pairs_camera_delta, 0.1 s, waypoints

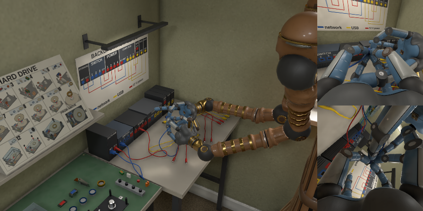R 51 68 1672, -85 26 -46, 0 -88 -48, 8, tips 0 -14 163, 115 0 177, -1 14 162, -115 0 177. L 65 83 1654, -57 -50 65, 61 -79 -8, 6, tips 0 12 178, 19 0 177, 0 -14 178, -11 -1 178. Base. Camera 1011, 0 -87 -49

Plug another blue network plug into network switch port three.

R: position x=+0 y=+1 z=+0 rotation rx=+0.0 ry=+0.3 rz=-0.3 grip=-8 thumb thumb_x=+0 thumb_y=+0 thumb_z=+0 index index_x=+0 index_y=+0 index_z=+0 middle middle_x=+0 middle_y=+0 middle_z=+0 ring ring_x=-1 ring_y=+0 ring_z=+0 | L: position x=-1 y=+0 z=+0 rotation rx=+0.2 ry=+0.4 rz=-0.4 grip=-6 thumb thumb_x=+0 thumb_y=-5 thumb_z=-3 index index_x=-3 index_y=+0 index_z=-2 middle middle_x=+0 middle_y=+8 middle_z=-4 ring ring_x=+6 ring_y=+0 ring_z=-3 | base forward=+0 left=+0 turn_left=+0.0
